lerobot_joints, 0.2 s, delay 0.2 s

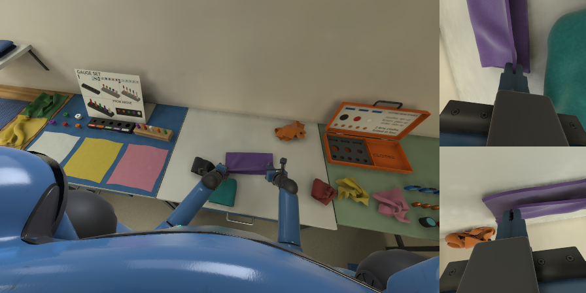R joints 3 -10 95 20 -42 154, 518 -189 836, 69 19 -70, -24 97 3, 4. L joints -26 -12 97 -8 -41 -78, 475 46 832, 66 -22 -72, -69 22 -69, 3. Torso joints 757. Base. Head 10 58. Camera 98 12 1668, 52 9 -85, 17 -98 0
{"right_j1.pos": 3.2, "right_j2.pos": -10.4, "right_j3.pos": 95.2, "right_j4.pos": 19.8, "right_j5.pos": -42.4, "right_j6.pos": 154.1, "right_grip.pos": 4, "left_j1.pos": -26.0, "left_j2.pos": -11.7, "left_j3.pos": 96.5, "left_j4.pos": -8.1, "left_j5.pos": -41.4, "left_j6.pos": -78.0, "left_grip.pos": 3, "t1.pos": 756.8, "forward.pos": 0.0, "left.pos": 0.0, "turn_left.pos": 0.0, "pan.pos": 10.0, "tilt.pos": 58.0}

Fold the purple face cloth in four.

{"right_j1.pos": 4.9, "right_j2.pos": -12.1, "right_j3.pos": 97.9, "right_j4.pos": 20.7, "right_j5.pos": -43.7, "right_j6.pos": 152.5, "right_grip.pos": 28, "left_j1.pos": -25.8, "left_j2.pos": -12.6, "left_j3.pos": 98.8, "left_j4.pos": -7.6, "left_j5.pos": -42.7, "left_j6.pos": -78.6, "left_grip.pos": 20, "t1.pos": 756.9, "forward.pos": 0.2, "left.pos": 0.1, "turn_left.pos": 0.0, "pan.pos": 10.1, "tilt.pos": 58.0}
